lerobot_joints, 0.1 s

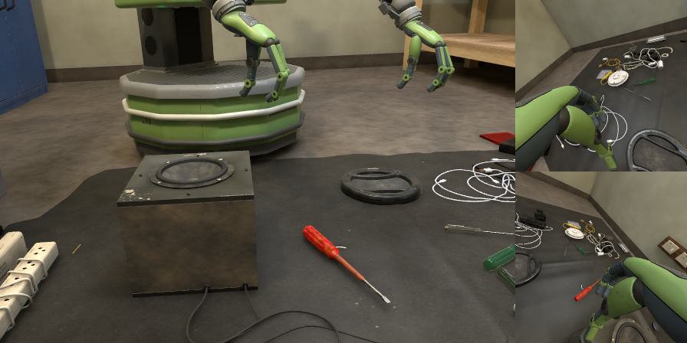R joints 30 50 -3 119 -12 -30 -21, 534 -394 300, -2 3 -100, 100 -5 -2, 60, tips 15 -3 144, 23 72 144, 6 72 144. L joints -12 76 -4 87 44 -22 -37, 697 25 265, -2 -11 -99, -100 -2 2, 60, tips 15 3 145, 23 -72 144, 6 -72 144. Torso joints 94. Camera 1065 -1032 453, -61 71 -36, 77 64 -4
{"right_j1.pos": 29.7, "right_j2.pos": 49.9, "right_j3.pos": -3.3, "right_j4.pos": 119.0, "right_j5.pos": -12.5, "right_j6.pos": -29.7, "right_j7.pos": -21.0, "right_grip.pos": 51, "right_thumb_x.pos": 15.3, "right_thumb_y.pos": -3.2, "right_thumb_z.pos": 144.4, "right_index_x.pos": 23.1, "right_index_y.pos": 71.8, "right_index_z.pos": 143.9, "right_middle_x.pos": 6.0, "right_middle_y.pos": 72.4, "right_middle_z.pos": 143.8, "left_j1.pos": -12.0, "left_j2.pos": 76.0, "left_j3.pos": -4.2, "left_j4.pos": 87.1, "left_j5.pos": 43.9, "left_j6.pos": -22.3, "left_j7.pos": -37.1, "left_grip.pos": 51, "left_thumb_x.pos": 15.2, "left_thumb_y.pos": 3.1, "left_thumb_z.pos": 144.8, "left_index_x.pos": 23.1, "left_index_y.pos": -71.8, "left_index_z.pos": 143.9, "left_middle_x.pos": 5.9, "left_middle_y.pos": -72.0, "left_middle_z.pos": 143.8, "t1.pos": 94.4}

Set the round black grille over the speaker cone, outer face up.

{"right_j1.pos": 23.0, "right_j2.pos": 56.1, "right_j3.pos": -3.9, "right_j4.pos": 115.4, "right_j5.pos": -4.4, "right_j6.pos": -31.8, "right_j7.pos": -20.8, "right_grip.pos": 41, "right_thumb_x.pos": 15.3, "right_thumb_y.pos": 6.8, "right_thumb_z.pos": 146.4, "right_index_x.pos": 23.1, "right_index_y.pos": 66.8, "right_index_z.pos": 143.9, "right_middle_x.pos": 6.0, "right_middle_y.pos": 67.4, "right_middle_z.pos": 143.8, "left_j1.pos": -5.9, "left_j2.pos": 77.2, "left_j3.pos": 0.2, "left_j4.pos": 87.7, "left_j5.pos": 36.6, "left_j6.pos": -24.0, "left_j7.pos": -33.5, "left_grip.pos": 42, "left_thumb_x.pos": 15.2, "left_thumb_y.pos": -6.0, "left_thumb_z.pos": 145.8, "left_index_x.pos": 23.1, "left_index_y.pos": -66.8, "left_index_z.pos": 143.9, "left_middle_x.pos": 5.9, "left_middle_y.pos": -67.0, "left_middle_z.pos": 143.8, "t1.pos": 94.4}
